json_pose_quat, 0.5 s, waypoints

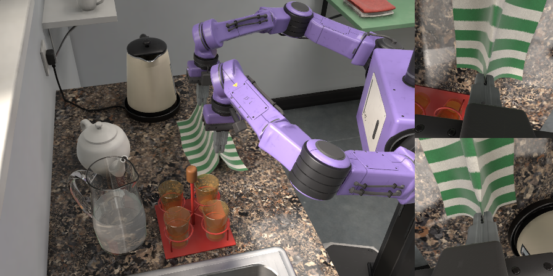R 599 -97 994, 9 3 -100, 94 34 10, 3. L 523 107 994, 9 3 -100, -94 -34 -10, 2. Base. Camera 430 988 1764, 11 -76 -64, -99 -14 0
{"right": {"position": [0.599, -0.097, 0.994], "rotation": [0.028, 0.575, 0.817, 0.041], "gripper": 0.003}, "left": {"position": [0.523, 0.107, 0.994], "rotation": [0.038, -0.817, 0.575, -0.029], "gripper": 0.002}, "base": [0.000, 0.000, 0.000]}

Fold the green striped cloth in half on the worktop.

{"right": {"position": [0.594, -0.098, 1.056], "rotation": [0.055, 0.563, 0.820, 0.085], "gripper": 0.006}, "left": {"position": [0.518, 0.105, 1.057], "rotation": [0.081, -0.818, 0.566, -0.060], "gripper": 0.000}}
